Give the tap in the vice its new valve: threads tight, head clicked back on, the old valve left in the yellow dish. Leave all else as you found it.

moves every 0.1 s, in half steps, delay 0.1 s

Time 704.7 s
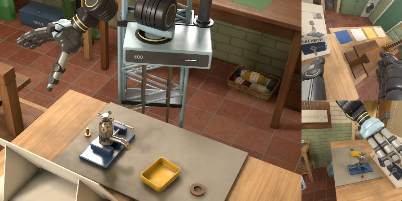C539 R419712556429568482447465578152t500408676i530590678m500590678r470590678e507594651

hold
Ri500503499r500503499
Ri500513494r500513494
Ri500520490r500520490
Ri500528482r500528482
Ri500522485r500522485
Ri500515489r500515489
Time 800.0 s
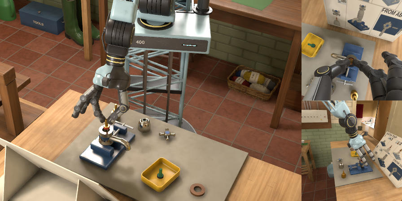C539 R475749535487591460404497526004t500484675i530595676m500511678r470595676e504604642

hold
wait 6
R498502499
R496506498
R496508498
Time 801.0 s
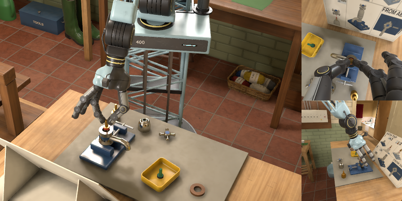C539 R474750535487591460404497526004t500484675i530595676m500511678r470595676e504604641

R498510499
R500512500
R500514500
R500514500
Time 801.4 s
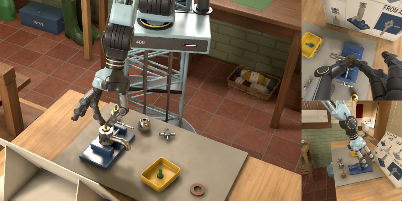C539 R474752535487591460404497526004t500484675i530595676m500511678r470595676e503605640

R500514500
R502512501
R500512500
hold
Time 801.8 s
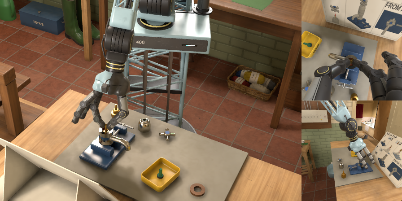C539 R474755535487591460404497526004t500484675i530595676m500511677r470595676e503606638

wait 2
Rt500509496m500486494
R500502500502498501500t500503499m500495498
Rt500499500m500501500
hold
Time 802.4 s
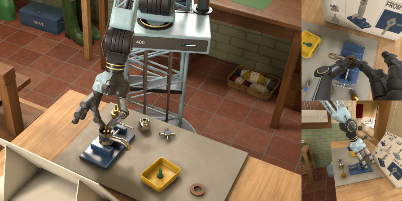C539 R474755535487591460403497526005t500483675i530595676m500511678r470595676e503606637

Rt500499500
R500498500t500499500m500500499
R500482500500498500500t500496500m500502500
R501466503502496501500t500492500i500510495m500509500r500510495
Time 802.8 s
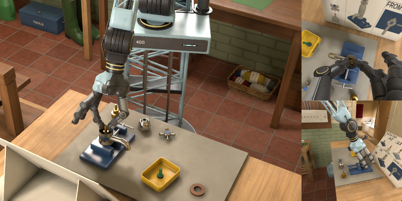C539 R474755535487591461403497525008t500482675i530595676m500513678r470595676e503606637

R502460516505492502500t500488500i500516491m500513500r500519489
R504470530512488503500t500487500i500517490m500514500r500520488
R506490555519480502500t500487500i500515490m500512500r500519487
R509506577524474500500t500488500i500511492m500511500r500513491
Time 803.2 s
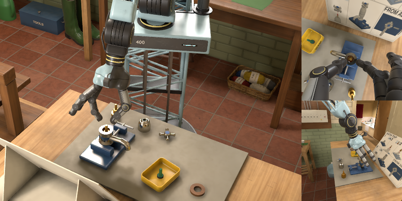C539 R475749539487593465402494519033t500470675i530610667m500527678r470613666e503603645

R512516595529468500500t500488500i500509494m500511500r500508494
R514518601531464499500i500506496m500509500r500504497
R514520605535462496500i500505496r500501499
R513522602533464495500t500498500i500503497r500502498
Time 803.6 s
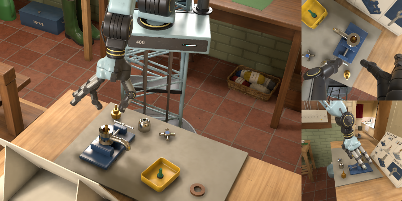C539 R477751556492597478400492498055t500459675i530621660m500537678r470623659e501601650

R511524588527470493500
R509526568522476495500r500503498
R505532542516486494500r500503497
R503534519511494496500r500502498
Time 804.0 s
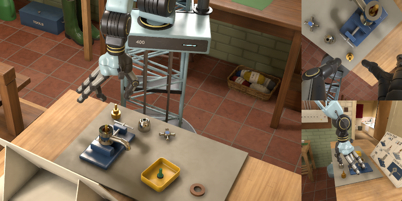C539 R479756574498600495403497476059t500457675i530624657m500540678r470623659e499600652

R500526504
R499516502
R500508500
R500508500
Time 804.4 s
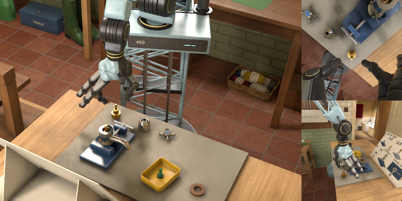C539 R479761576500600500404500473059t500457675i530624657m500540678r470625657e496602648

hold
hold
hold
R500512500t500501500m500499500
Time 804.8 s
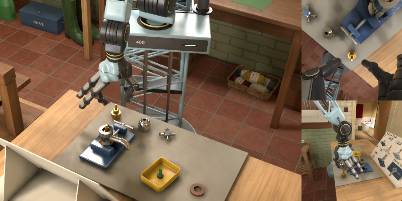C539 R479762576500600500404500473059t500457675i530624657m500540678r470625657e496603647

R500526500t500505500m500495500
R500542500t500508500m500492500e481516469
R499548502t500511500m500489500
R499550502t500511500m500488500
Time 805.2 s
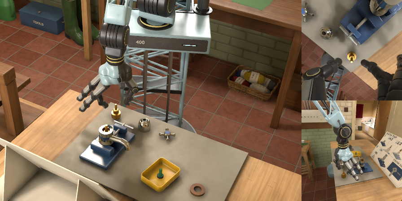C539 R479766576500600500404500473052t500460675i530624657m500536678r470625657e495604643

R500544500t500511500m500489500
R502532501t500503500i500500501m500495499r500499501
R499522502t500513496i500497503m500480493r500495504
R499512502t500514496i500494505m500478492r500493506
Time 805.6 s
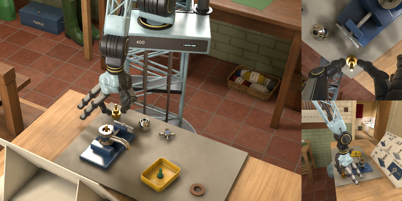C539 R479776576500600500404500473030t500471675i530625657m500525678r470624657e491608636

Ri500493506r500493506
Rt500514495i500492506m500478492r500492506
Rt500515495i500492506m500477492r500493505
Rt500516495i500492505m500476491
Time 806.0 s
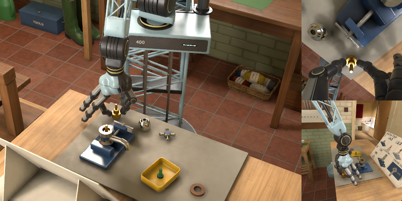C539 R479776576500600500404500473028t500473675i530618663m500523677r470617664e491608636

R500496500500496500500t500516495i500493505m500475491r500494504
R500484500500488500500t500517494i500495503m500474490r500494504
R500466500500468500500t500518494i500496503m500473489
R500444500500444500500i500497502m500472488r500497502
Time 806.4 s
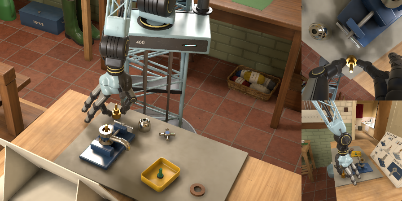C539 R479775576500600500405500470027t500473675i530609669m500523677r470609668e491608637

R500432500500424500500t500519493m500471488r500497501
R500430500500414500500t500520493i500498501m500470487
R500434500500410500500t500521492i500498501m500469486r500498501
R499440497502412501500
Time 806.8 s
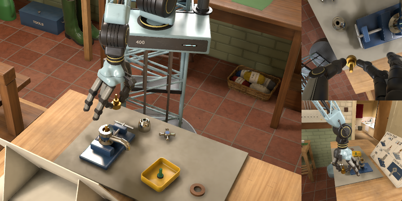C539 R479763576500600500429500430027t500473675i530606671m500523677r470605671e491603648

R500442496502414501500t500522491i500498501m500467485r500498501
R500444491500414500500
R499446488501414498500t500524491i500497501m500465484r500498501
R497448483500412500500i500497501m500464483r500498501e491494525
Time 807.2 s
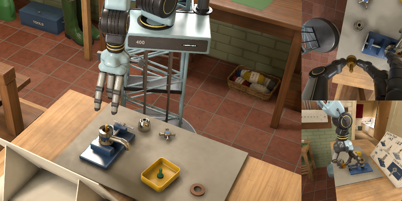C539 R479751575500600500483500402027t500473675i530604672m500523677r470603672e492600657

R496450476500412500500t500525490i500498501m500463482e488498517
R496454470500410500500
R495458463502408501500t500526489i500498501m500461481r500498501
R494464455502404501500
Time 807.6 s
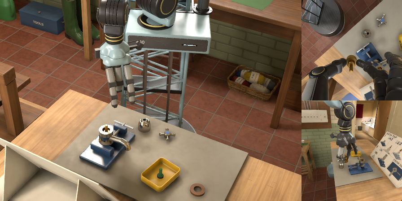C539 R479741571500600499543499410026t500473675i530601673m500523677r470602673e491599661

R494470451500402500500t500527488i500498502m500459479r500497502
R493476447500402500500
R494482445500402500500t500529488i500498501m500458478r500497502
R492486439500402500500t500529487m500457477e443526470
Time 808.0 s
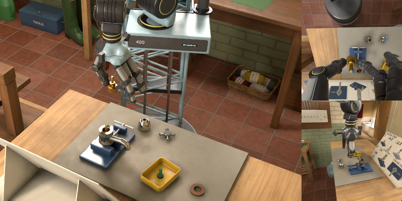C539 R477735562500600500590500457026t500473675i530600674m500523677r470599674e485601658

R492490439500400500500t500530487i500498501m500456476r500498501e438530467
R490492439500400500500t500531486i500498501m500455475r500498501e435534464
R493494438500402500500
R494502436498402499500
